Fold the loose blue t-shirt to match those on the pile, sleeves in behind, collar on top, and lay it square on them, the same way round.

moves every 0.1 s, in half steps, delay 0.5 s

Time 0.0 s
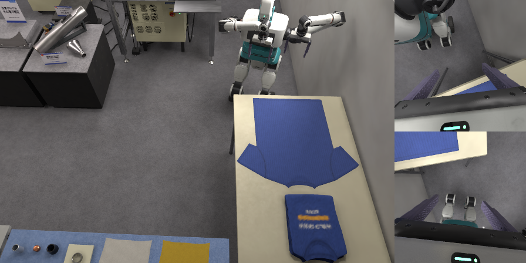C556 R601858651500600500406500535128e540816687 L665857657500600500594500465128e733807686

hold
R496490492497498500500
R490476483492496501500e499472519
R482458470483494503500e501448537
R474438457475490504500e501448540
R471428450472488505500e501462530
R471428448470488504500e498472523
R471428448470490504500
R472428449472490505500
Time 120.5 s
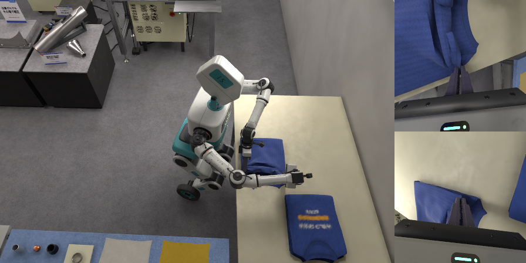C556 R619902443503587550491550414004e542852413 L559902451497592460489460409006e591818544

R500508500 L500508500
R500502500500500500500 L500504500
hold
hold
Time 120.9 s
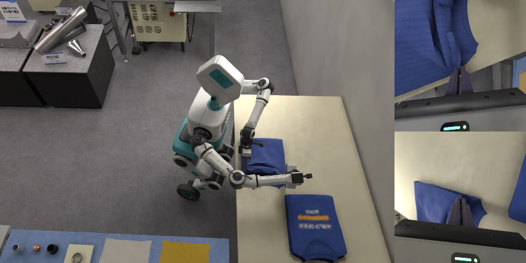C556 R619902443503587550492550414004e542852413 L559902451497591459489459409006e590817544

hold
R500500500500500500520 L500500500500500500520
hold
R500498500 L500498500
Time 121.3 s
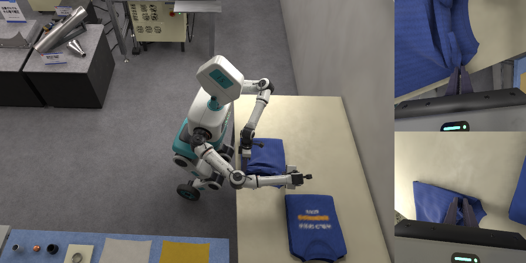C556 R619904443503586550491550414020e542853413 L559903451497591459489459409006e591818544

hold
hold
hold
R501494498500500500510 L500496503500500500510
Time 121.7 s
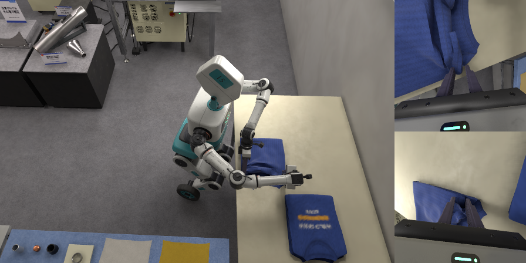C556 R619904443503587550491550414040e542853413 L559903451497591459489459409039e591818544

R499470494 L500472510
R500444490 L502446518
R499434487 L501436523
R500438493500500500520 L500442524502500501530
R501462513496500499500 L502464528504498501500
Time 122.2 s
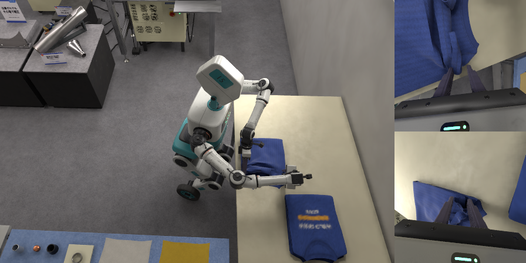C556 R619903443503587550491550414040e542853413 L559903451497591459489459409040e591818544

R503488541490500498500 L504486537508498499500
R505498569482500497500e498480503 L504498557513500499500
R504498588479500495500e508474510 L507496571517498500500
R504496598479500495500e515474520 L506496578519498501500
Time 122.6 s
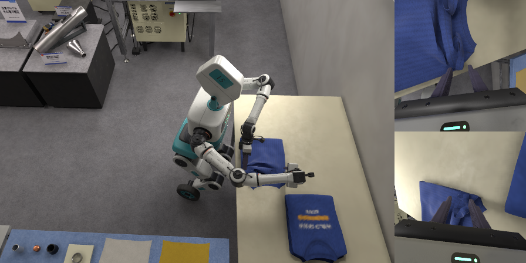C556 R619893441503587550491550414050e543848415 L560893455498591459489459409050e591813549

R505498597479500495500 L506496578520498499500
R505498597477500494500 L508496579520498499500
R504496598477500494500 L506496578520498499500
R505494597478500497500 L506496578520498499500
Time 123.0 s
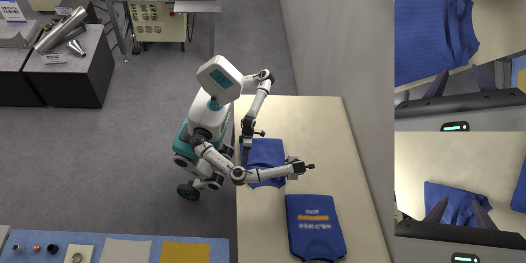C556 R619888449504590543492543410070e543844416 L560889464498593465490465407070e592810555

R505496597478500497500 L506496578518498498500
R505496597479500495500 L505496579517498500500
R505494594480500493500 L505494577519498501500
R503496576482500495500 L505496562517498500500
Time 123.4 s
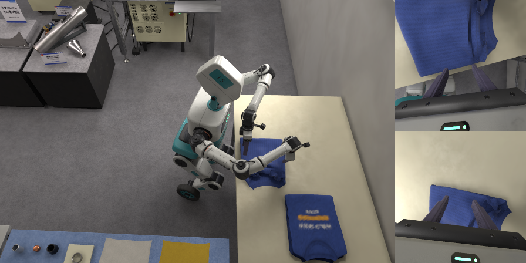C556 R620888471508596526493527404070e548838422 L562887481499598478491478403070e593808563

R502498553488500496500 L504498542513498499500
R502498526494500498500 L502498521
hold
R500500500 L500500500
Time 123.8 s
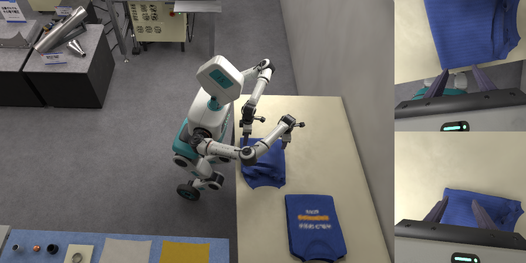C556 R621887493511599509494510401070e557831439 L563886499500600491493491401070e594806572

hold
R500504503502500501476 L500504500500500500476
R502522504497500505500 L500522503496500499500
R503542507492500511500 L500542507490500500500
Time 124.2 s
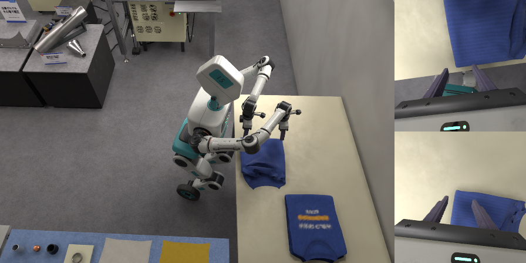C556 R622886505514599499494500400070e561828452 L564886509500600500494500400070e594805576

R503550510491500513500 L500550510489500502500
R501550508489500512500 L500550510489500502500
R503550507489500512500 L500550507490500500500e510510517
R503548507492502511500 L500548507490500500500
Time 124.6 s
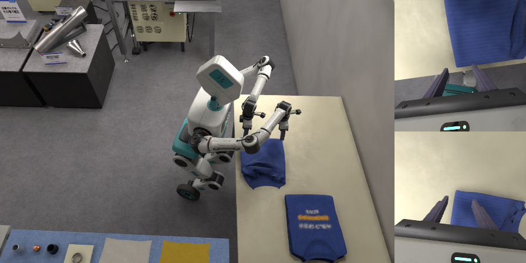C556 R622886505514599499494500400070e561828452 L564886509500600500494500400070e594805576

R502540504495502507500 L498538506
R502530501 L499530502
R500526500 L500526500
R500526500 L500524500
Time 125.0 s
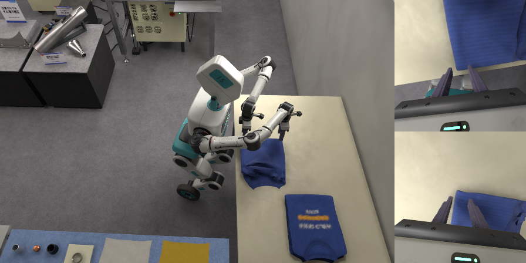C556 R622896507505600492494493400046e564833461 L564896511499600493494493400046e598809580

R500520500 L500520500
R500514500 L500514500
R500510500 L500510500
R500510500 L500510500
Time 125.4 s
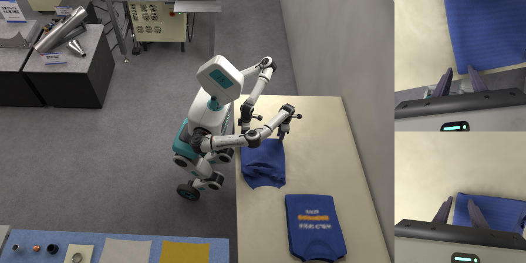C556 R623905508499599488494488401046e566839467 L564905512499599488494488401046e599811581

L500508500
R500504500
hold
hold
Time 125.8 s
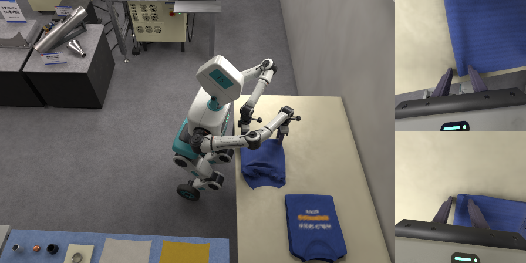C556 R623910508499599488494488401046e567841467 L564909512499599488494488401046e600812579

hold
hold
hold
hold
hold
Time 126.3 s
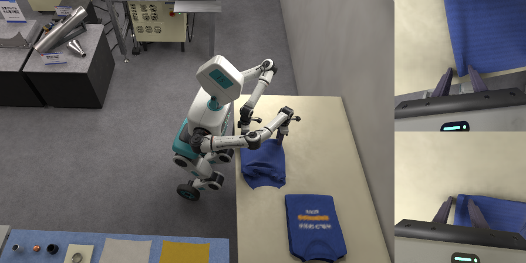C556 R623911508499599488494488401046e567841466 L564911512499599488494488401046e600813578

R500504497500498500494 L501502498500500500494
R501504496500498500487 L501502496500500500487
R500502493 L501502496
R499502492500502500480 L499502494502500501480
R500502493 L499502494
R501502496502500501490 L499502494500500500490
R500502493502500501490 L500502493500500500490
R499504492500500500492 L499504494502500501493
R500504493 L499502494
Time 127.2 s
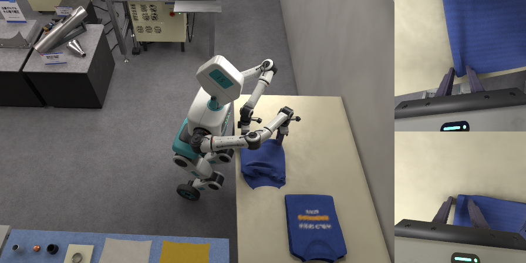C556 R623911507500599488494488401046e567841466 L564910511499599487494487401033e600813578

R500504493500500500494 L499502494500500500494
R500504493500500500494 L500502493500500500494
hold
hold
